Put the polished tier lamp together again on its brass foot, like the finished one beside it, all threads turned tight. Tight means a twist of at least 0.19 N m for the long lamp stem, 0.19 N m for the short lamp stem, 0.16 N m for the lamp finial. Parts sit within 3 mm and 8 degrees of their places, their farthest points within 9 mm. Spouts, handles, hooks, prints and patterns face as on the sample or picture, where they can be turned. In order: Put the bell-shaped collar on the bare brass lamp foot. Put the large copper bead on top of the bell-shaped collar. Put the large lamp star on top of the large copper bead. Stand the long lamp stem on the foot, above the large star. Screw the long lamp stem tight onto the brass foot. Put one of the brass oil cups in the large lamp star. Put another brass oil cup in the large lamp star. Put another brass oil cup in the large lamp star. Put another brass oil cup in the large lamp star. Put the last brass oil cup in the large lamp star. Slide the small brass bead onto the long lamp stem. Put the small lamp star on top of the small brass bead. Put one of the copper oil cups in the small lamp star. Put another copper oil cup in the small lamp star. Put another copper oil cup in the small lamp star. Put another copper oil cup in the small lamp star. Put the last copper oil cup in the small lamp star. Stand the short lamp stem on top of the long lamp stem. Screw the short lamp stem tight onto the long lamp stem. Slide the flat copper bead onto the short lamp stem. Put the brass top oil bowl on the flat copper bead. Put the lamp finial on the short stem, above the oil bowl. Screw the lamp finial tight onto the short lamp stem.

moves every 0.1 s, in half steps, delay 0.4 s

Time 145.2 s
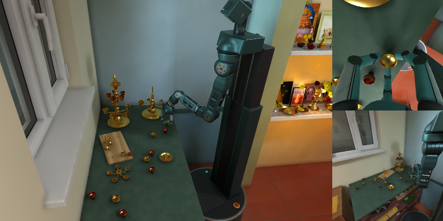C532 R509752616500600500600500497035t500475652i524514652m478513652e577707574

R517404545530504512500t500506498i491495497m510495496
R516402547532504511500t500507497i490494496m511495495
R514404548530506512500m511495496
R517406549530506512500m511495496
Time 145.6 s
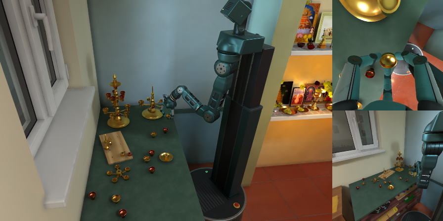C532 R510738620493599512600507496035t500475652i524514652m478513652e578707573

R517412549530504510500m511495496
R515426544526504507500m511495496
R512440536521504505500m511495496
R508462527516504502500m511495496
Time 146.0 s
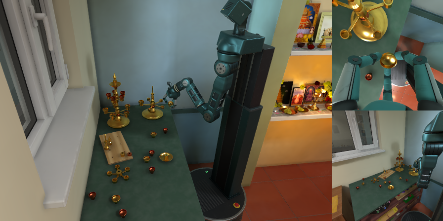C532 R513717631485593534598517496035t500475652i524514652m478513652e578707574

R505480517511502502500m511495496
R504494509m511495496
Rm511496496
Rm512496495
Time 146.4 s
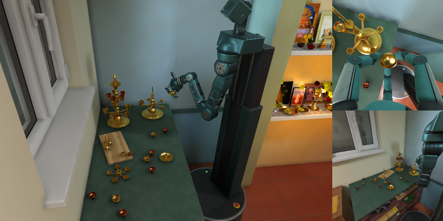C532 R516703640482584550597523496035t500475652i524514652m478513652e575706577

Rm512496495
Rm512496495
Ri489495496m511496496
Ri489495496m511496496 B500500498
R500498500i489495496m512496496 B500500489
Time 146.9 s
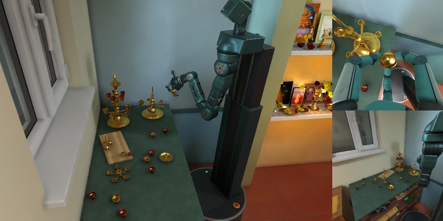C532 R517701642482582553597524497035t500475652i524514652m478513652e575706578

Ri489495496m512496496 B500500476
R501500502i489495496m512496496 B500500462
Ri489495496m512496495 B500500451
R503500501500502500500i489495496m512496495 B500500440
Ri489495496m512497495 B500500432
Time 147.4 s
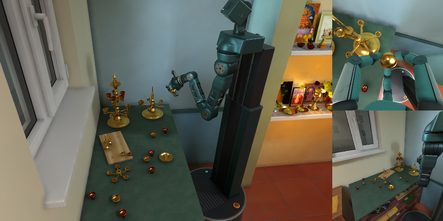C532 R518701643482583554597524496035t500475652i524514652m478513652e575706578

Ri489495496m512497496 B500500427
Ri489495496m512497496 B500500423
R501500502i489495496m512497496 B500500420
Rt500507498i489495496m512497495 B500500420
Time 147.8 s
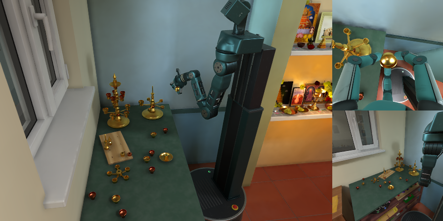C532 R528701654490583556595524482035t500475652i524514652m478513652e576706582

Ri489495496m512497495 B500500423
Ri489495496m512497495 B500500428
Ri489495496m512497496 B500500434
R499498498i489495496m512497496 B500500443
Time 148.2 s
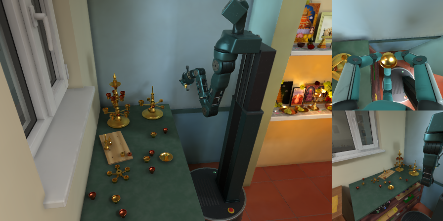C532 R547701669502583556589524461035t500475652i524514652m478513652e578706588

Ri489495496m512497496 B500500454
Ri489495496m512497496 B500500466
R497500499i489495496m512497496 B500500478
Ri489495496m512497496
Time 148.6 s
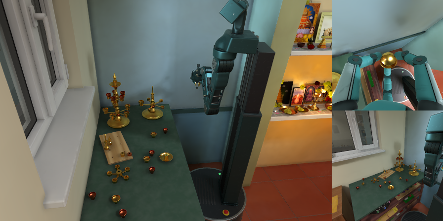C532 R568701679514583555579524443035t500475652i524514652m478513652e581706593

R497500499i489495495m512497495
Ri489495495m512497495
Ri489495496m512497496
Ri489495496m512497495
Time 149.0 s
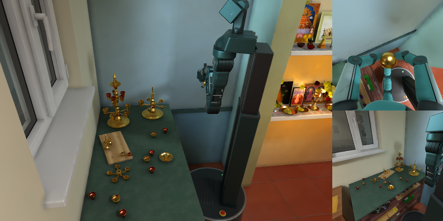C532 R580701682520583553572524435035t500475652i524514652m478513652e583706596

Ri489495496m512497496
Ri489495496m512498496
Ri489495496m512498496
Ri489495496m512498496
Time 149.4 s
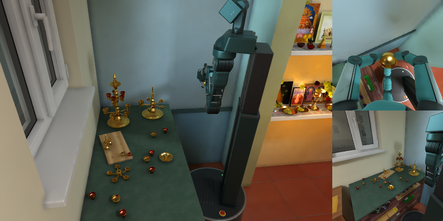C532 R580701682520582553572524435035t500475652i523514652m478513652e583706596

Ri489495496m512498496
Ri489495496m512498496
R500502500i489495496m512498496
R500512500i489495496m512498496e500512500
R500524500i489495496m512498496e501526502
R499536498i489495496m512498496e501538502
R500546500i489495496m512498496e500542496
R500554500i489495496m512498496e501544491
R500548500i489495496m512498496e500544496
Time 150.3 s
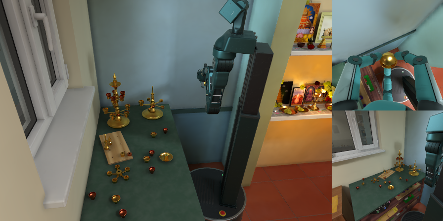C532 R580702682520582553572524435035t500475652i523514652m478513652e583707595

R500544500i489495496m512498496e499544498
R500540500i489495496m512498496e501542502
R500540500i489495496m512498496e500542500
R500540500i489495496m512498496e500542500
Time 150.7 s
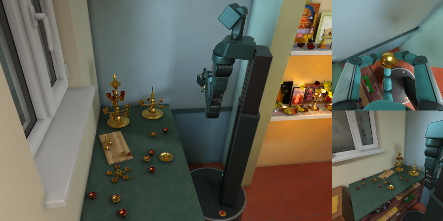C532 R580712682520583553572524435035t500475652i523514652m478513652e583715594

R500542500i489495496m512498496e500542500
R499542498i489495496m512498496e500542500
R499540498i489495496m512498496e501542502
R500540500i489495496m512499496e501542502
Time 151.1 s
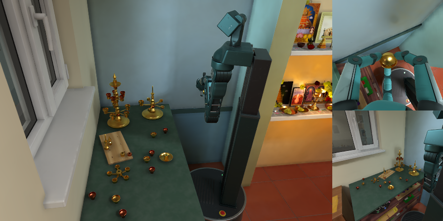C532 R580721682520582553572524435035t500475652i523514652m478513652e583724594

R500542500i489495496m512499496e500542500
R500540500i489495496m512499496e501542502
R500538500i489495496m512499496e500542504
R500530500i489495496m512499496e500540511
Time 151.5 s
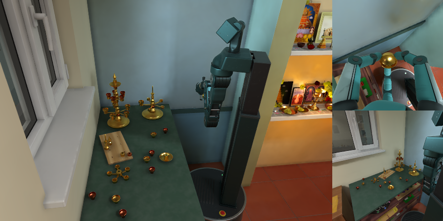C532 R579730682520583553572524435035t500475652i523514652m478513652e583733594

R500520500i489495496m512499496e500530511
Ri489495496m512499496
Ri489495496m512499496
Ri489495496m512499496
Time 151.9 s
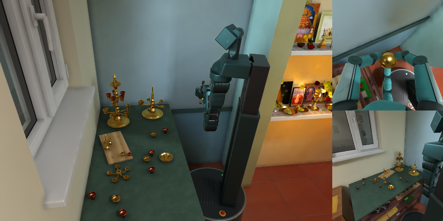C532 R579738682520582553572524435035t500475652i523514652m478513652e583742594

Ri489495496m512499496
Ri489495496m512499496
R497498499500498500500i489495496m512499496
R487490499498494501500i489495496m512499496
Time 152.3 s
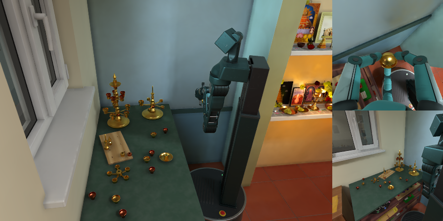C532 R579741682520582553572524435035t500475652i523514652m478513652e583746596

R469480497494488500500i489495496m512499496
R447476497490480502500i489496496m512499496
R429474495488472502500i489496496m512499496
R416474494486468501500i489496496m512499496
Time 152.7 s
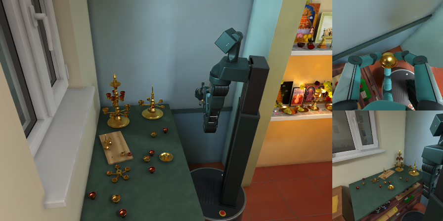C532 R579741682520583553573524436035t500475652i523514652m478513652e583746596

R412474494485468499500i488496496m512499496
R408474495485466499500i488496496m512499496
R406476496486466501500i489496496m512498496
R405478494485466499500i489496496m512498496
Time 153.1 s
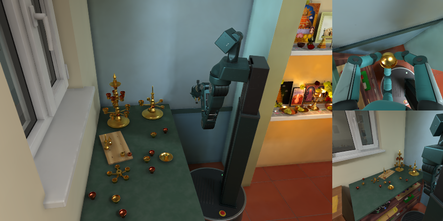C532 R567736681511586549582520446035t500475652i523514652m478513652e581744604

R405478492484466498500i489496496m512499496
R403478493484466498500i488496496m512499496
R401478494484466498500i488496496m512498496
R397478495484466498500i489496496m512498496
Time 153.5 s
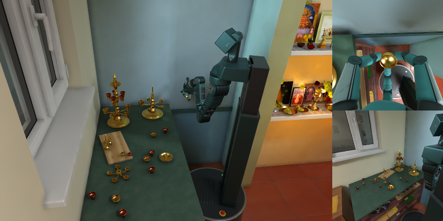C532 R547731680500591541593515466035t500475652i523514652m478513652e574738617

R395478496484466498500i489496496m512498496
R395480494485468495500i489496496m512498496
R395482494485470495500i488496496m512498496
R394482492485470495500i488496496m512498496
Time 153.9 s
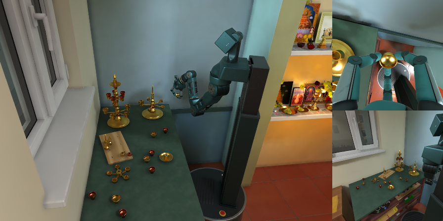C532 R526726678494595529599509488035t500475652i523514652m478513652e563730626

R395482494485470495500i489496496m512498496
R395482494487472494500i489496496m512498496
R397486495487474494500i489496496m512498496
R402490495489476494500i488496496m512498496
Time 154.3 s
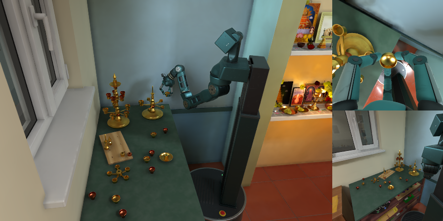C532 R504723676493598516599505510035t500475652i523514652m478513652e550719633

R414494495489480494500i488496496m512498496
R436504495492486497500i489496496m512498496
R459514499496490500500i489496496m512498496
R481522501i489496496m512498496
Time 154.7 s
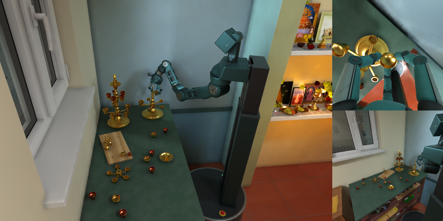C532 R482720674497600505595502530035t500475652i523514652m478513652e536704636

R494520502i489496496m512498496
Rt500505498i491498497m509499497
R501504502t500504499i492498498m508499498
Rt500505498i491497497m509498497
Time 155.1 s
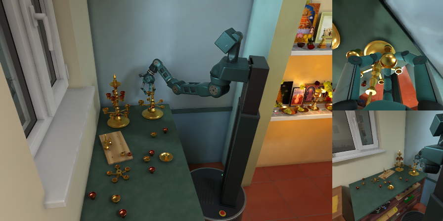C532 R470721673500600499592500539035t500475652i523514652m478513652e528691637

Rt500506498i489496497m511498497
Rt500507497i488496496m512497496
Ri488496496m512497496
Ri488496496m512497496
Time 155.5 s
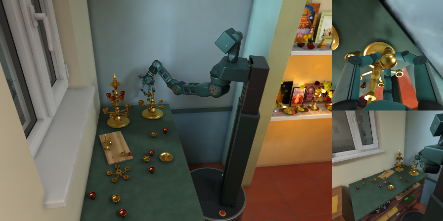C532 R469723673499600499592501539035t500475652i524514652m478513652e528692637

Ri488496496m512497496
R499502498i489496496m512497496
R499508498i489496496m512498496
R499516498502500499500i489496496m512498496
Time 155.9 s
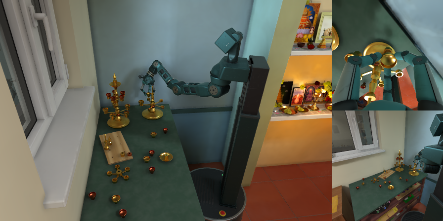C532 R469723673499600500592501539035t500475652i523514652m478513652e528692637

R500520500i488496496m512498496
R500518500t500504498i492497497m508498497
R500516500t500501500i498499500m502500500
R500514500t500499500i501500500m499500500
Rt500499500i501501500m499501500
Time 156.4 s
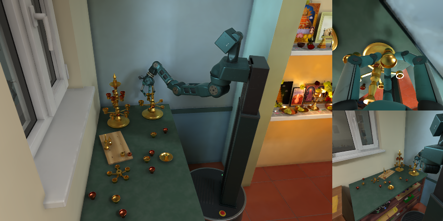C532 R469726673500600500592500539035t500475652i523514652m478513652e529693636

Rt500498500i502501500m498501500
Rt500498500i502501500m498501500
Rt500494500i505503500m495503500
Ri503502500m495503500
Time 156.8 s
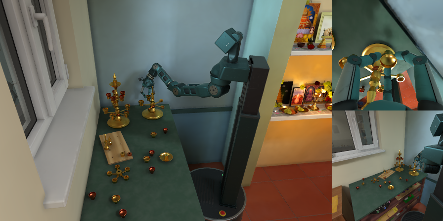C532 R469729673500600500592500539038t500474652i525514653m477513653e529695636

Rt500495500
hold
hold
R500482500
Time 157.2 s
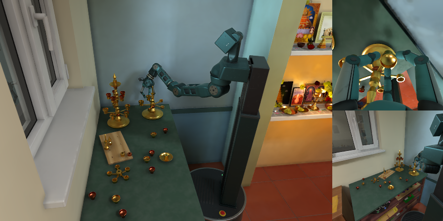C532 R469729673499600500592500539045t500470652i528516653m474515653e529695636

R500462500
R499434498503502503500
R500414494507506506500
R496400491510508509500
R492394486512508508500
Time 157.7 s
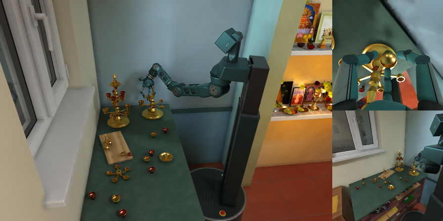C532 R469728673500600500592500539051t500466652i529517653m471517653e529695636

R487396477512504508500
R481400467510502509500
R474412450510500509500
R468428433511496511500
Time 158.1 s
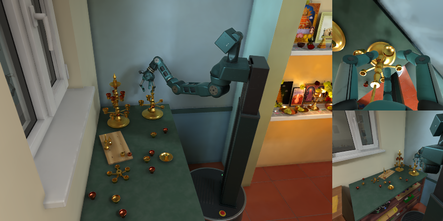C532 R469711672495600505593503536051t500466652i529517653m471517653e527690637

R463458416511492511500
R461488406508490510500
R466520402508490510500
R475540402509490512500
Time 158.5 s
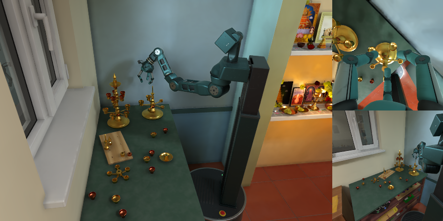C532 R465690666489599513594506534051t500466652i529517653m471517653e522683634

R483556406507492512500
R489562412507492512500
R495570416507492512500
R498574419506494510500
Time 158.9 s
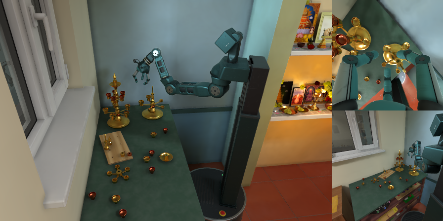C532 R457686647480596519591511541051t500466652i529517653m471517653e516688624

R503578424506496510500
R504582428507496512500
R508584432505496513500
R508582439505496513500
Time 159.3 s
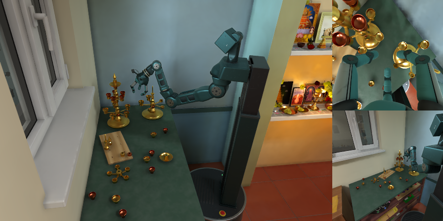C532 R455699628470593523587517547051t500466652i529517653m471517653e517706610

R510574453504498511500
R507562467503500507500
R504546481502500506500
R503532490501500504500
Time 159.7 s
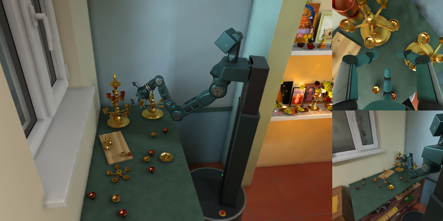C532 R455716613461588526584522551051t500466652i529517653m471517653e527724596

hold
R500504500
R500500500
hold
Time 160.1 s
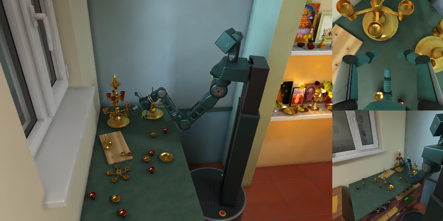C532 R457729605455585528582526552051t500466652i529517653m471517653e539734589

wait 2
B500500501
B500500505
B500500512
B500500519
B500500525
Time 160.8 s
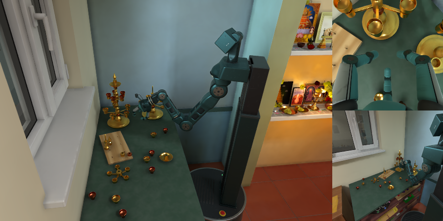C532 R457731605455585528581526552051t500466652i529517653m471517653e541735588

R499500498 B500500530
B500500536
R499500498 B500500542
B500500547
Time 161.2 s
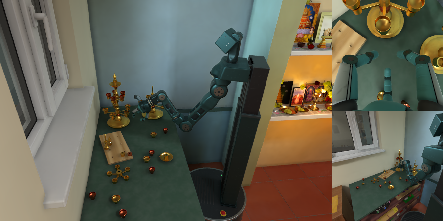C532 R456731599454585527579526555051t500466652i529517653m471517653e541735587

B500500552
B500500557
B500500562
R501500497 B500500566
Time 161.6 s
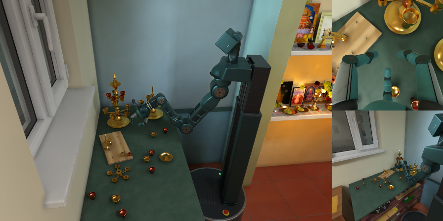C532 R454731582451585521573526563051t500466652i529517653m471517653e540735580

B500500570
B500500574
B500500577
B500500580
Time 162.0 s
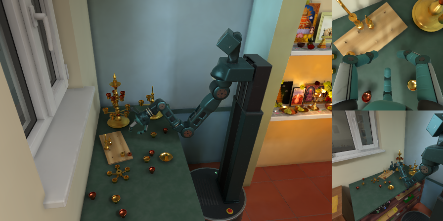C532 R455731557448585513561526575051t500466652i529517653m471517653e540735569

B500500583
B500500585
B500500586
B500500588
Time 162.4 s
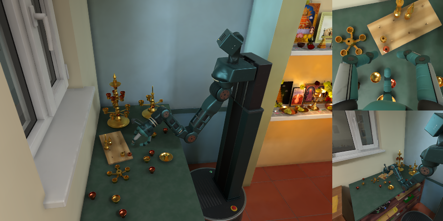C532 R463731525447585501544526586051t500466652i529517653m471517653e543735556

B500500589
B500500589
B500500589
B500500589
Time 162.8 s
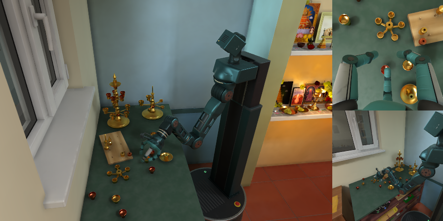C532 R480731491448585488521526594051t500466652i529517653m471517653e549735541

B500500588
B500500587
B500500584
B500500582
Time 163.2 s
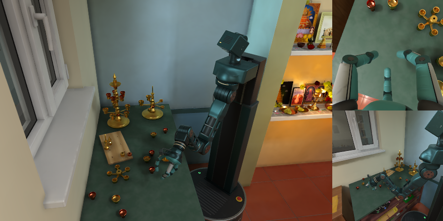C532 R505731462453585475496526596051t500466652i529517653m471517653e560735528

B500500580
B500500577
B500500573
B500500569
